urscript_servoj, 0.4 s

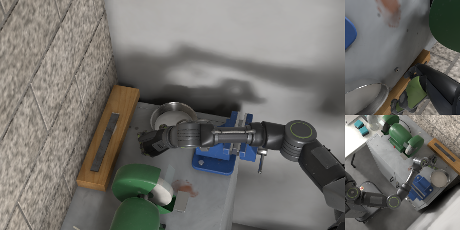R joints 77 57 111 77 -130 -59 -54, 655 -350 968, 43 -77 -48, 61 64 -47, 45, tips 16 9 110, 17 90 109, 6 50 70, -12 46 64, -26 44 58. Torso joints 743. Camera 305 592 2421, 17 -57 -80, -97 -24 -3
servoj([1.3356, 0.9885, 1.9312, 1.3493, -2.2772, -1.0368, -0.9361])
rq_move(118)
set_thumb([0.016, 0.009, 0.110])
set_index([0.017, 0.090, 0.109])
set_middle([0.006, 0.050, 0.070])
set_ring([-0.012, 0.046, 0.064])
set_little([-0.026, 0.044, 0.058])
set_torso([0.743])

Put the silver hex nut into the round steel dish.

servoj([1.3203, 0.9072, 2.0555, 1.1456, -2.0357, -1.0493, -1.0661])
rq_move(184)
set_thumb([0.018, 0.022, 0.099])
set_index([0.019, 0.078, 0.098])
set_little([-0.026, 0.044, 0.059])
